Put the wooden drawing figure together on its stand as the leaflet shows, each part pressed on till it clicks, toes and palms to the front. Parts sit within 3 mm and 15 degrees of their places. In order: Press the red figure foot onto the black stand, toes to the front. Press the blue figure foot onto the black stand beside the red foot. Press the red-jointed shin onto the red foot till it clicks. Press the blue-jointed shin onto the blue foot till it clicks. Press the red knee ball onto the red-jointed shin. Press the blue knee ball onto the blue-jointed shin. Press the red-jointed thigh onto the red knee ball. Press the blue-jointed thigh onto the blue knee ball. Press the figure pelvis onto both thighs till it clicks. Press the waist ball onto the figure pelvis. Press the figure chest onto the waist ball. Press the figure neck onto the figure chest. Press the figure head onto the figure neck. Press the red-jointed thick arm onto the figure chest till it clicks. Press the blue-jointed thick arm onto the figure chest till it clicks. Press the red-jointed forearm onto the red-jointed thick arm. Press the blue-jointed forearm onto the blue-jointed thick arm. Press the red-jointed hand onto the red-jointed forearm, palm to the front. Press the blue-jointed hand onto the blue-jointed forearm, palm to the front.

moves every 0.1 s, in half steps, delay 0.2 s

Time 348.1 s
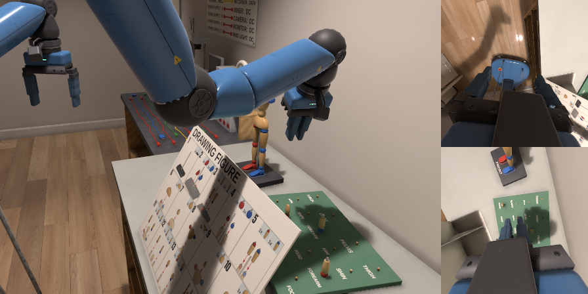C524 R548582436489594532595501531014e487537374 L397569461500600500600500499094e364536392

R516558410494466498500
R516558410494466498500
R518560410497466497500
R518560410497466497500
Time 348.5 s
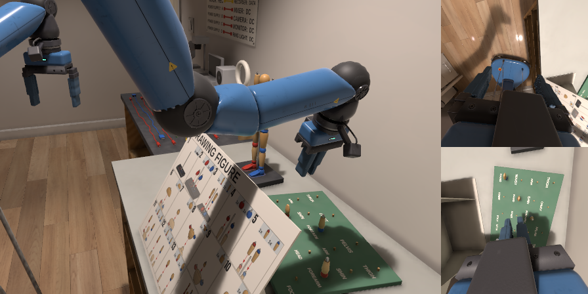C524 R552595416483595525584501554014e489538368 L397569461500600500600500499094e364536392

R518558410495466496500
R518552417495468496500
R515548424497472497500
R512538438497476497500
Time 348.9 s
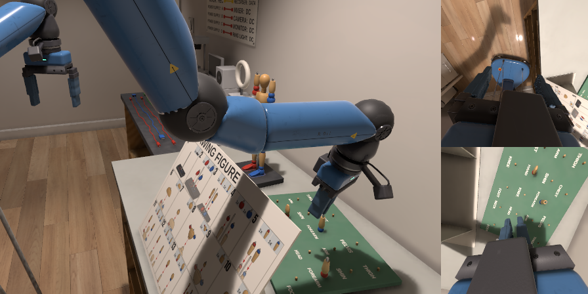C524 R556608396479596518568501573014e492537363 L397569460500600500600500499094e364536392

R510528454497482497500
R507518471499490497500
R505512483498494499500
R502506490498496499500
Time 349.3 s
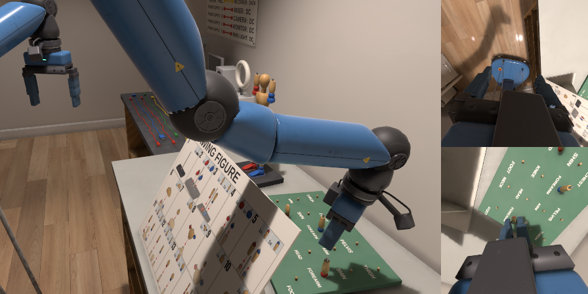C524 R558615385478597514557500582014e496536361 L397569461500600500600500499094e364536392

R500504494
hold
hold
hold
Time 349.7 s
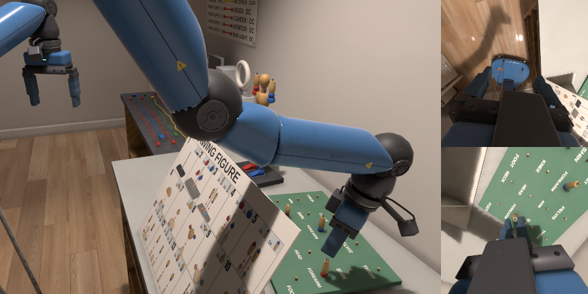C524 R558616384478597513556501583014e496535361 L397569461500600500600500499094e364536392

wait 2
R500512500502498501500
R500524500503498499500
R500524500
R500520500
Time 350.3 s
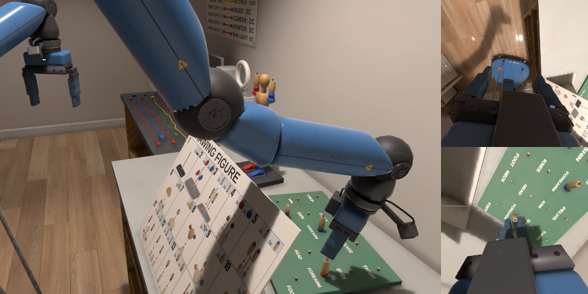C524 R558619384478597514555500584014e497535361 L397569461500600500600500499094e364536392

R500514500
R500508500
hold
hold
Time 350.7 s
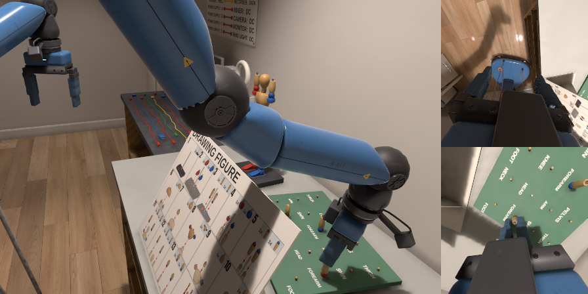C524 R558622384479597514555500584014e499534361 L397569461500600500600500499094e364536392

R498500499500500500486
hold
R500500500
hold
R500500500
